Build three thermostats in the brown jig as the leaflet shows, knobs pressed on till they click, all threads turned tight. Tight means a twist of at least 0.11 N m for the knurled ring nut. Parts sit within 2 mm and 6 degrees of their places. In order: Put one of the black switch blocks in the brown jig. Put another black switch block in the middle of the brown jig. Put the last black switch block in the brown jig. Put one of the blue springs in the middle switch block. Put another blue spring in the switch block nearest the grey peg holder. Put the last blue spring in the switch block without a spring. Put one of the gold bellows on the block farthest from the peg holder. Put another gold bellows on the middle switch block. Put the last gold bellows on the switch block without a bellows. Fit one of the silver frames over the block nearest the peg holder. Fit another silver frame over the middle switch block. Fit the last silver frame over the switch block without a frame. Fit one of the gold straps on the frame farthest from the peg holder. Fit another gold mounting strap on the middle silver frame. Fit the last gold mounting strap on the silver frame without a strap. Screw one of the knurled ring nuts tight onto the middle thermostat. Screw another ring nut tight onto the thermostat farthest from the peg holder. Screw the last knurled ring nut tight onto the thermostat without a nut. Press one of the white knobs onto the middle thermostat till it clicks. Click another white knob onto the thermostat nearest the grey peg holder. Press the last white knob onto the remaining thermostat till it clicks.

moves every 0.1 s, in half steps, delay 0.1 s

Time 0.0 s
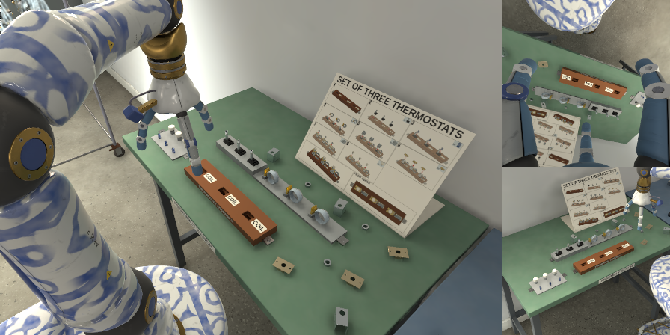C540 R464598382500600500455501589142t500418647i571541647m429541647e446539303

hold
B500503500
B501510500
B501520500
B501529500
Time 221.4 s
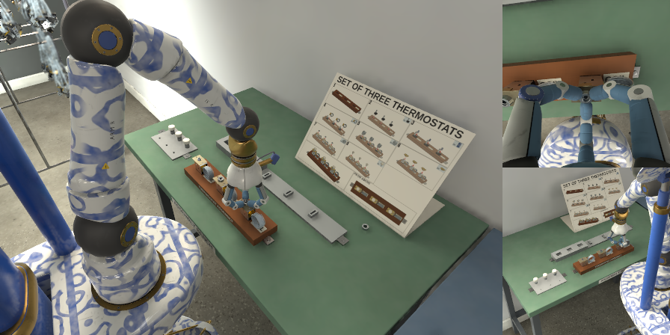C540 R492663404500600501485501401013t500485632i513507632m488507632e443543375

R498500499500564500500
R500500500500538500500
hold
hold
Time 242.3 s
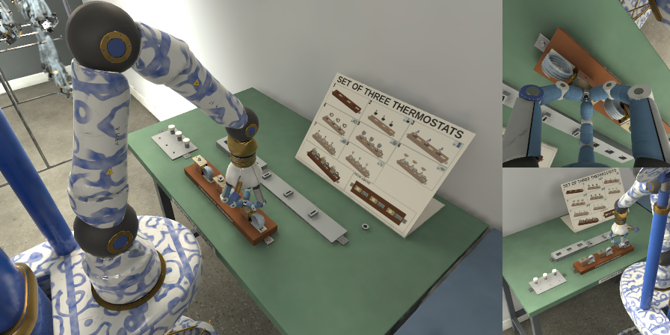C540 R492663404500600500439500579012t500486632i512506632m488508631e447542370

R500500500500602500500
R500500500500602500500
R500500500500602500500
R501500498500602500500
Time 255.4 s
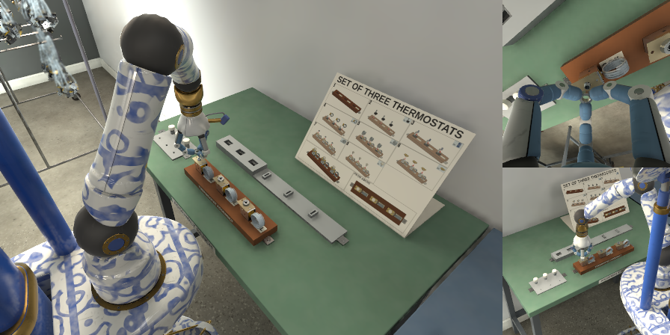C540 R456658451500600500463500407014t500485632i513507632m487507632e460550383

R503508497
R503516497
R503518497
R503516500
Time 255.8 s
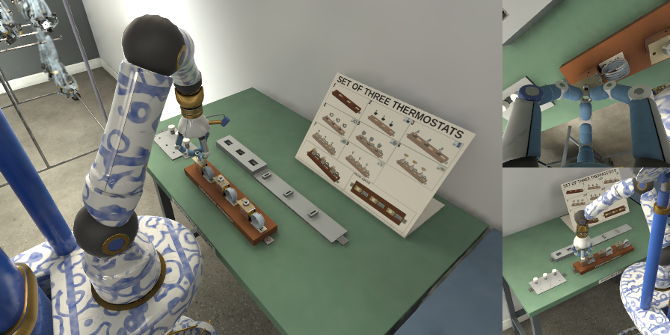C540 R456660451500600500462500407014t500485632i513507632m487507632e461551384

R501510498
hold
R500500500
hold
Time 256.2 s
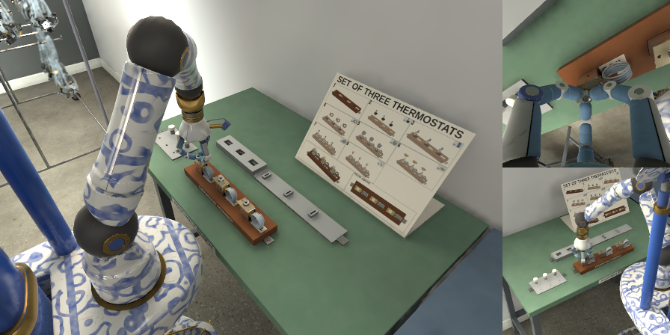C540 R456662451500600500462500407014t500485632i513507632m487507632e461552385

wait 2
R500500500
hold
R500502500
R500504500
R500504500
hold
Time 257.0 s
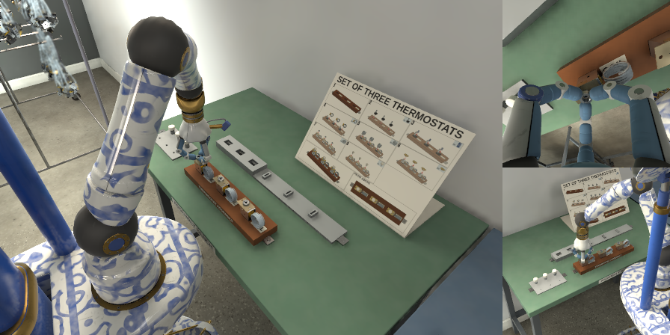C540 R456662451500600500462500407014t500485632i513507632m487507632e462552385

R500502500
hold
hold
R500500500498526499500t500503499i495497497m505498498
R500500500498556499500t500504498i494496496m506497496
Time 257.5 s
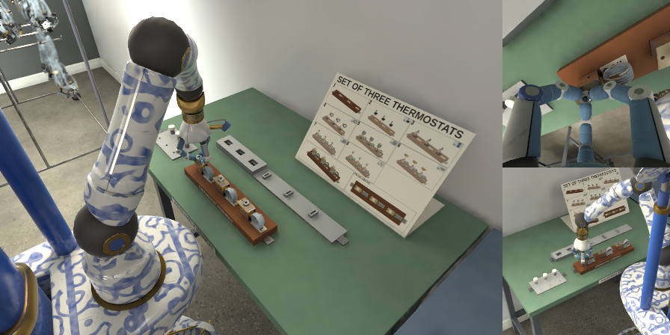C540 R457663451500600500460500408014t500485632i513507632m487507632e461552386

R500500500500582500500
R501500498499598502500
R500502497499604502500m505496497
R498502499497606500500
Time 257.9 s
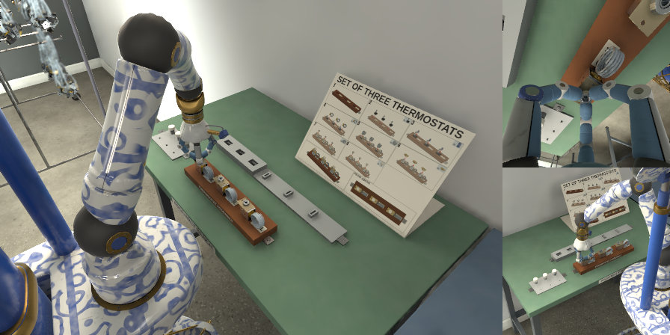C540 R457663451500600500413500450013t500485632i513506632m488507631e456550387

R500500500497606500500
R500500500500606500500
R500502500500604500500
R498502499497606500500
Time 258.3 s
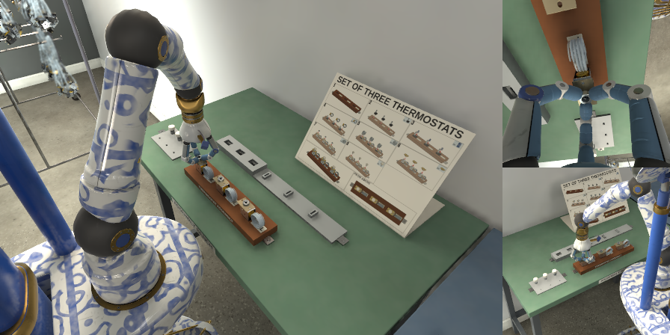C540 R456663451500600500404500527013t500485632i513506631m487507632e451549388

R500502500497606500500
R501500498500606500500
R500500497500606500500
R498502499500606500500
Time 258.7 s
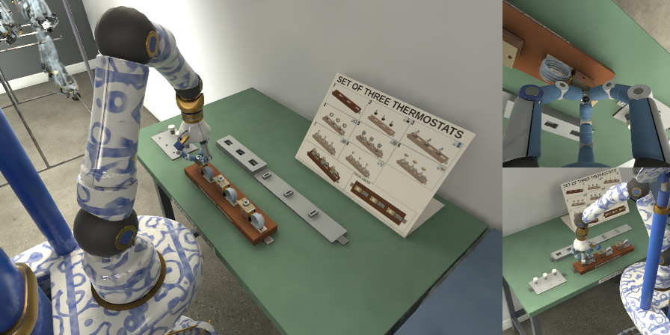C540 R456663451500600500453500588013t500485631i513506631m487507631e447549389

R500502500500604500500
R500502500499606502500
R500502500499606502500t500504498i493498497m505495497
R502502501500606500500
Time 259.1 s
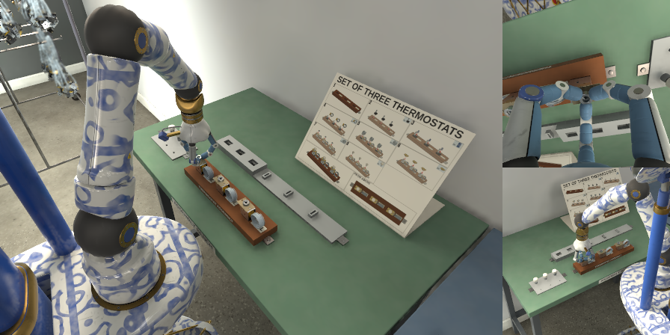C540 R456663451500600500529500596013t500485631i513506631m487507631e443549391

R500502500500606500500
R500502500500606500500
R500502500500604500500
R500502500500606500500
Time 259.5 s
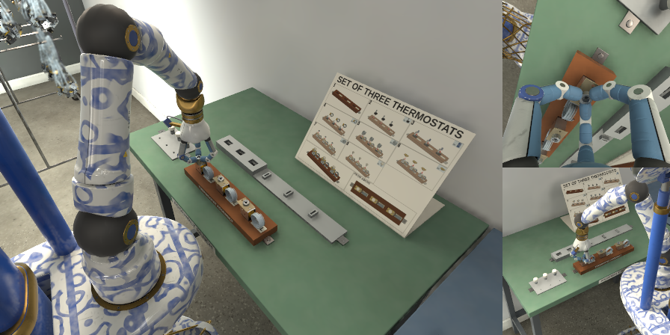C540 R456663451500600500589500546013t500485631i512507632m487506632e439549392

R500502500500606500500
R500502500500606500500
R500502500500606500500
R500502500500606500500
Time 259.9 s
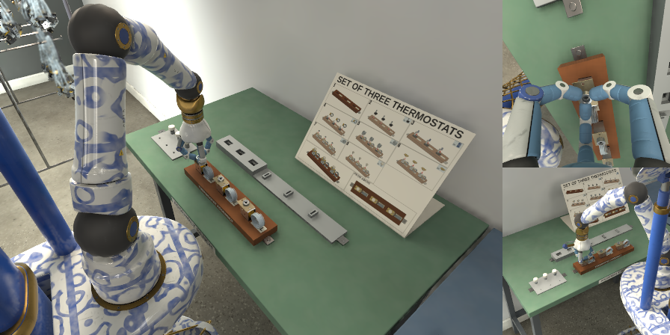C540 R456663451500600500595500468013t500485631i512507632m487506632e435549393

R500502500500606500500
R500502500500602500500
R500502500500588500500
R500502500500568500500
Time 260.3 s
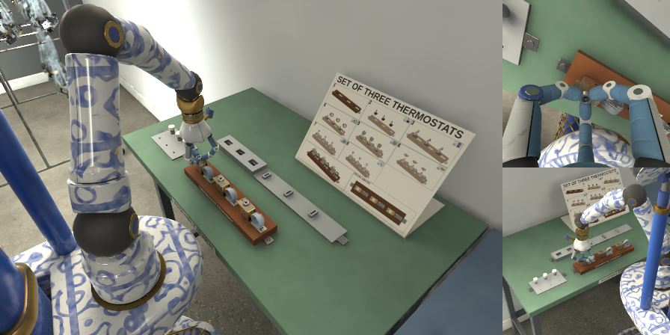C540 R456663451500600501546501411013t500485632i512507632m487506632e431549394

R500502500500538500500
hold
hold
hold
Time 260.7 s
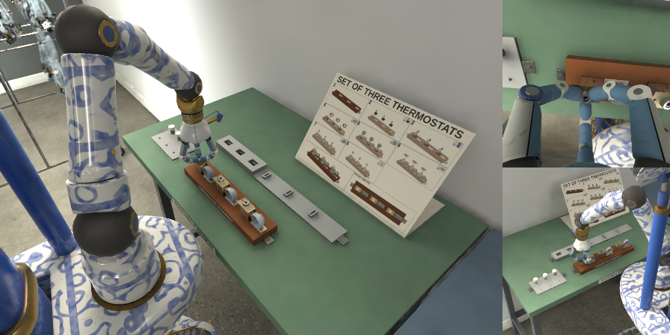C540 R456663451500600501523501403013t500485632i512507632m487506632e430549394

hold
Rt500502499i497498498m503498498
R500502500498496499500t500500501i499500500m501500500
R500502500498492499500t500499500i501500500m499500500
R500502500500488500500t500498500i501501500m499501500
R500500500500468500500t500498500i502501500m498501500
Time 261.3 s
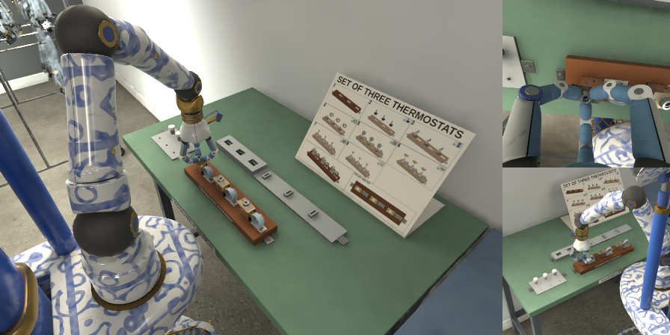C540 R456663451500600500526500403015t500484632i513507632m486507632e430549394

R500498500500444500500t500498500i502501500m498501500
R500496500500420500500
R501496498500404500500i501501500
R500498500500398500500i501501500m499501500
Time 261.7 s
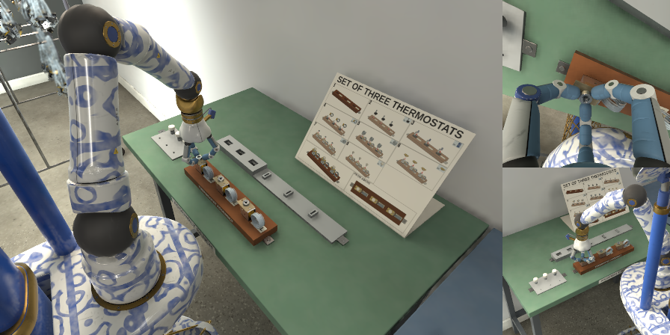C540 R456663451500600500567500426020t500482632i515508632m484508632e433549393

R500498500500396500500t500499500i501501500
R500498500500396500500m499501500
R500498500500394500500
R500500500500398500500
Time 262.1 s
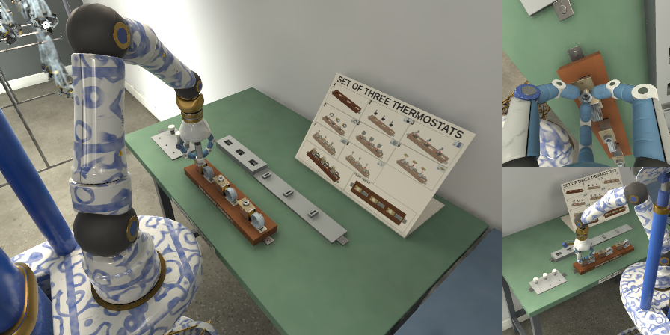C540 R456662451500600500600500495022t500481632i516509632m483509632e438548392

R500500500500396500500t500500501m500501501
R500500500500396500500
R501498498500396500500i501501500e511500499
R500498500500398500500
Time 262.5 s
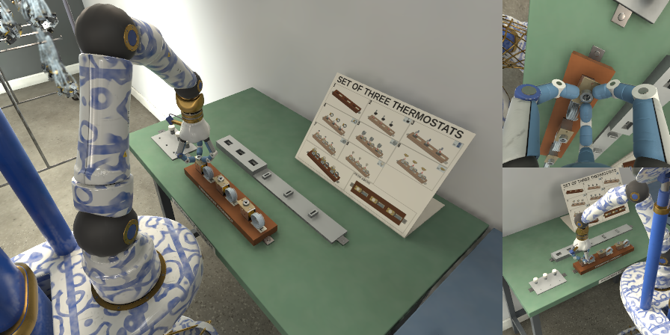C540 R456662451500600500574500567023t500481633i516509632m483510633e441548391

R500500500500396500500
R500500500500396500500
R500500500500396500500
R498498499500396500500
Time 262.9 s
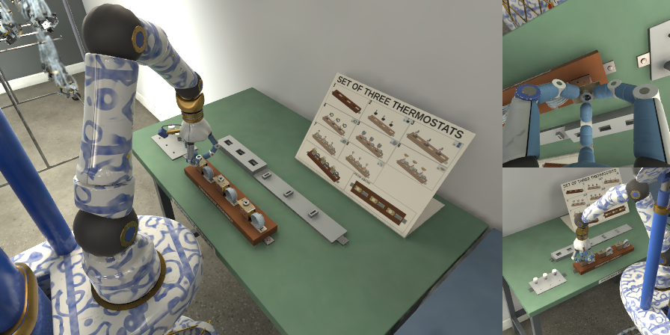C540 R456662451500600500505500600023t500481633i517510632m483510633e445548390

R500498500500396500500
R500500500500396500500
R500500500500396500500
R500500497500396500500
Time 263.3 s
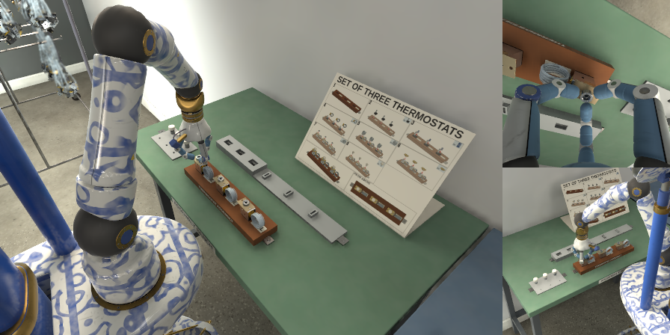C540 R456662451500600500433500574023t500481633i517510632m483510633e449549389

R498500499502398501500
R500500500503398500500
R500498500501398498500
R500498500501396498500e515504495
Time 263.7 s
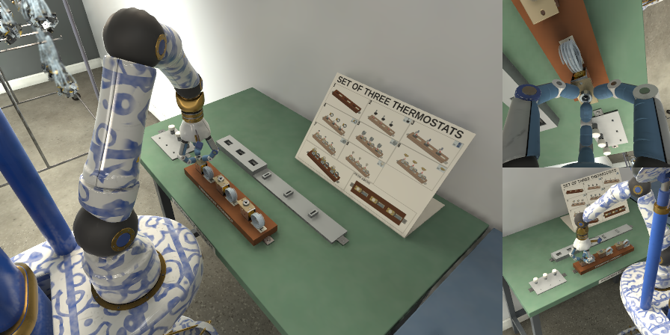C540 R456662451500600500400500506023t500481633i517510632m483510633e454549387

R500500500500396500500
R500502500500396500500
R501502498503400500500
R501502498503412500500
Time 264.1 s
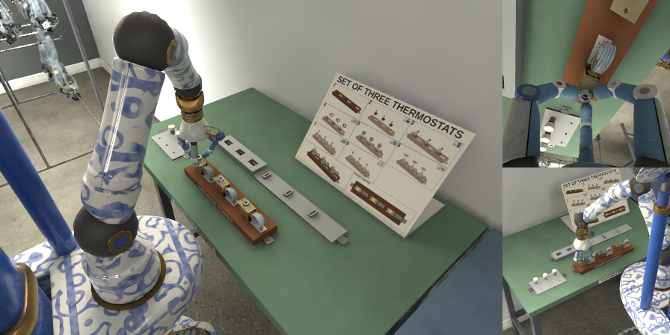C540 R456662451500600500425500434023t500481633i517510632m483510633e458551386

R500502500500432500500
R500500500500462500500
R500500500
hold
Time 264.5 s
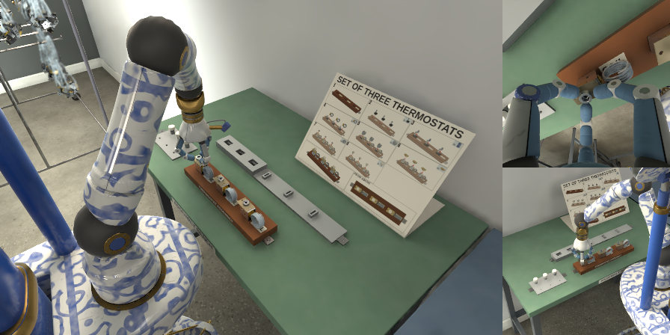C540 R457663451500600500459500409023t500481633i517510632m483510633e461552386

hold
R500500500500502500500t500503500i498499501m503498500
R500500500500504500500t500505500i496498501m505497500
R500500500500506500500t500505500i496498500
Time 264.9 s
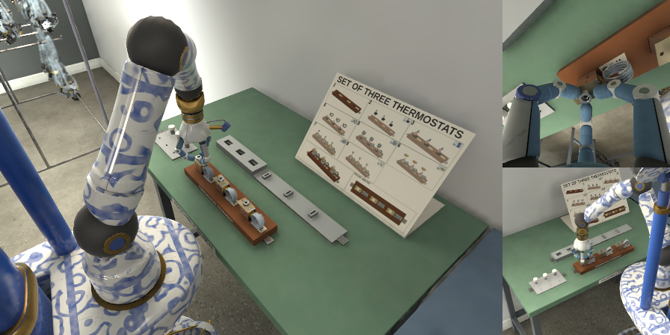C540 R456663451500600500457500410019t500483633i516509633m485508633e461552386

R500498500500512500500t500505500i495497500m505497500
R498498499500530500500t500499499i498498499m500500499
R498500499499554502500t500501498i497498498m504498497
R501500498499578502500t500504496i494497495m506496495
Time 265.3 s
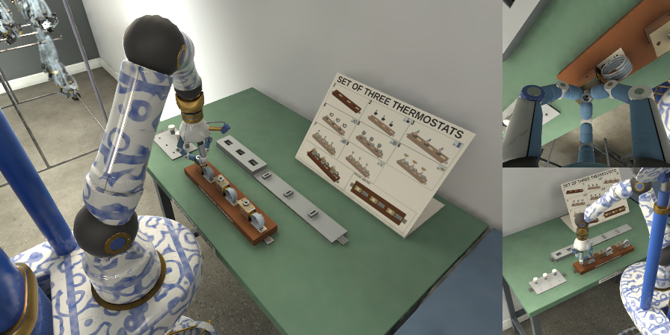C540 R456663451500600500438500422015t500484633i514507633m487508633e459551386

R501500498498596499500t500506497i493497495m507495495
R500500500498602499500i492497495
R499500502499604502500
R500500500499606502500m506495496
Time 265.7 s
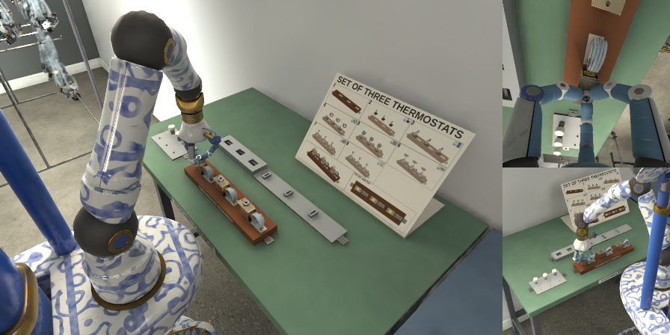C540 R456663451500600500401500485013t500486632i513507632m488508632e454550388

R501498498498606499500i493498496
R500498500498604499500
R500500500500604500500
R500500500500604500500
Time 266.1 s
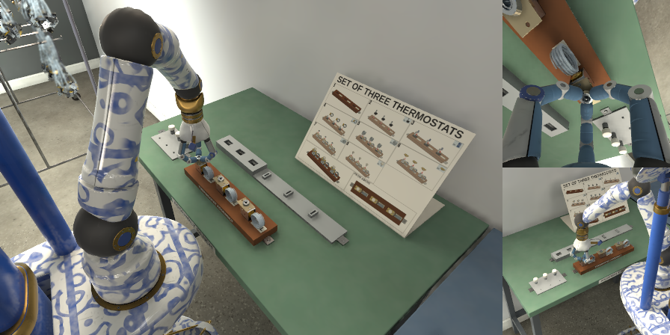C540 R456663451500600500420500560013t500486632i513507632m488508632e449549389

R500498500499602502500
R500498500499604502500
R500500500500604500500
R498500499500606500500t500505497m505494496
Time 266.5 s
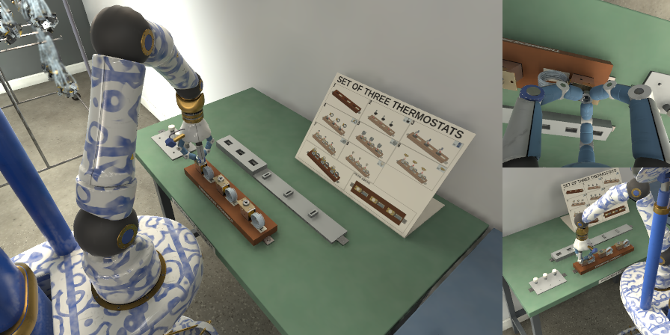C540 R456663451500600500485500599013t500486632i513507632m488508632e445549390

R500500500500606500500
R500500500500606500500
R500498500500604500500
R500498500500602500500
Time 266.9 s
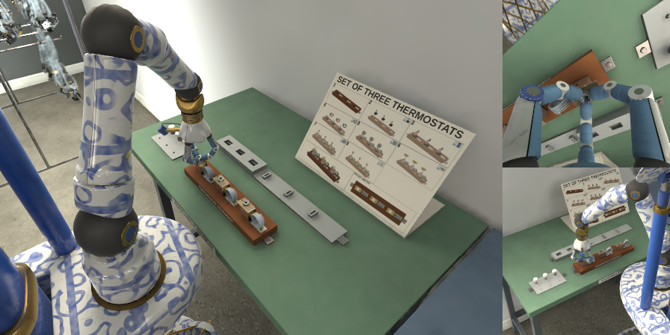C540 R456663451500600500559500581013t500486632i513507632m488507632e441548391

R500498500500606500500
R500500500500604500500
R500500500500604500500
R500500500500604500500
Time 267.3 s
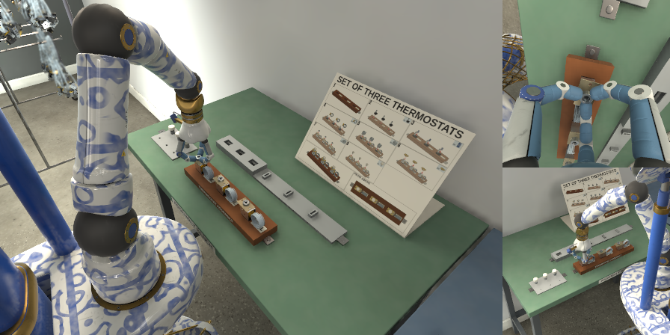C540 R456663451500600500599500515013t500486632i513507632m488507632e438548392

R501498498500604500500
R501498498500602500500
R498500499500606500500
R500500500500604500500
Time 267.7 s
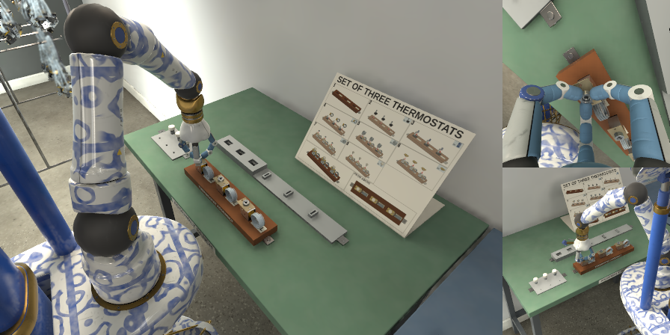C540 R456663451500600500581500441013t500486632i513507632m487507632e434549393

R500500500500602500500
R500498500500588500500
R498498499500566500500
R500500500500538500500
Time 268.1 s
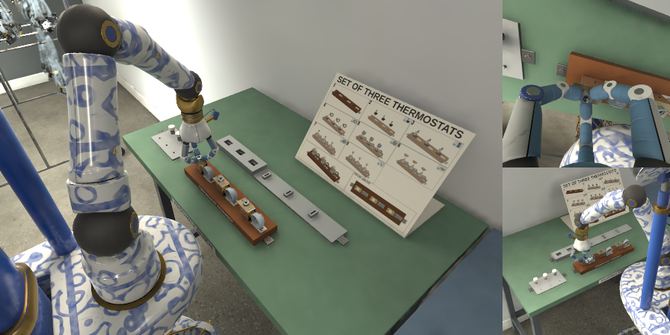C540 R456663451500600500528500404013t500486632i513507632m487507632e431549394

R500500500
Rt500503498i495499497m503496497
hold
Rt500502498i496499498m503497498
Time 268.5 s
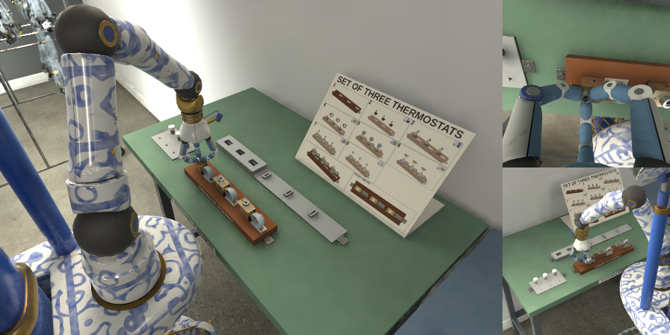C540 R456663451500600500523500403014t500485632i513507632m487507632e430549394

R500500500500498500500t500501499i499499499m502499499
R500500500500496500500t500499500i501500500m501500500
R500498500500494500500t500499500m499501500
R500498500500490500500t500498500i501501500m498501500
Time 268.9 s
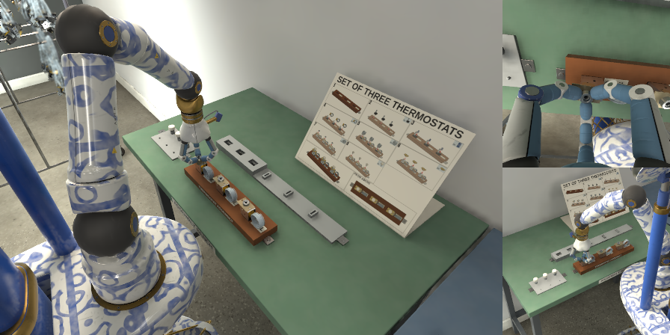C540 R456663451500600500526500403016t500484633i514508633m486508633e430549394

R500498500500470500500t500498500i502501500
R500498500500446500500t500498500i502502500m498501500
R500496500500422500500t500498500
R501496498500404500500i501501500m498501500e511498494
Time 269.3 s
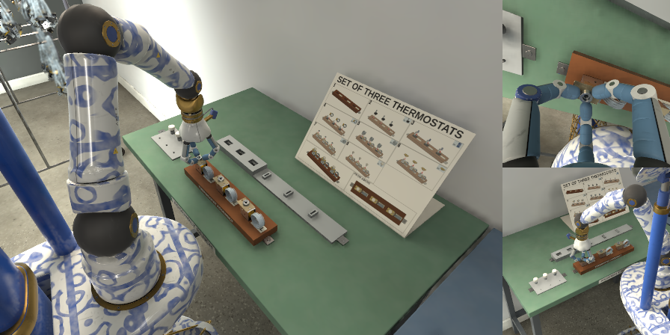C540 R456662451500600500560500420021t500481633i516509633m484509633e433549393

R501498498500398500500
R498500499500396500500
R500500500500396500500
R500498500500396500500
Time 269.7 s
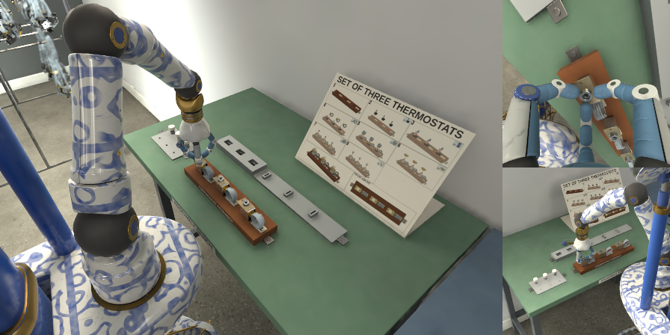C540 R456662451500600500599500485023t500481632i517510633m483509633e436548392

R500498500500396500500
R500500500502396501500
R500500500502396501500
R500500500500394500500
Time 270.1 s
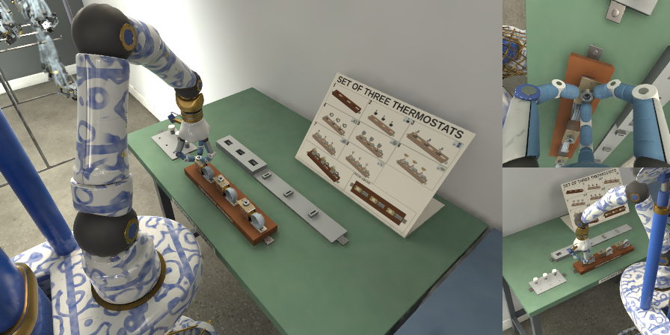C540 R456662451500600500581500559023t500481632i517510633m483509633e440548391

R500500500500396500500
R500500500500396500500
R500500500500396500500
R500500500500394500500
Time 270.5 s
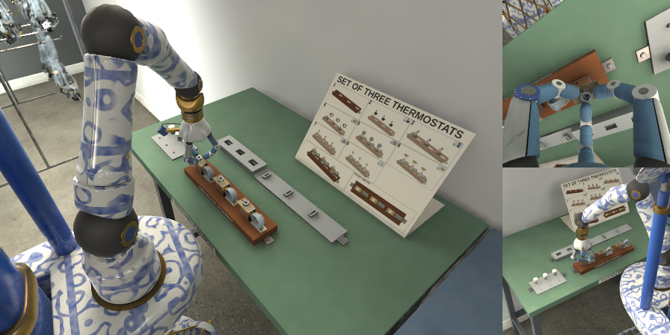C540 R456662451500600500516500599023t500481632i517510633m483509633e444548390

R500500500500396500500
R500500500500398500500
R500500500500396500500e511500496
R501498498500396500500
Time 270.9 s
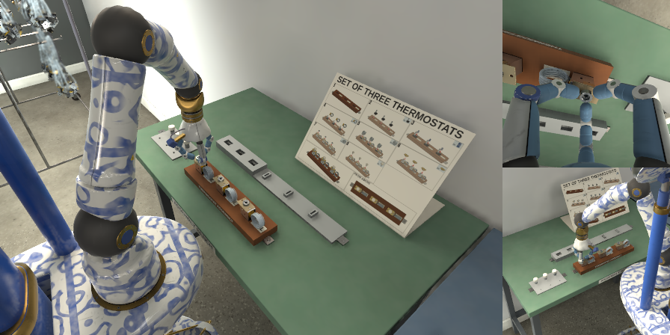C540 R456662451500600499441501581023t500481632i517510633m483509633e447549389

R498498499502396501500
R500500500503396500500
R500500500501396498500
R500500500501396498500
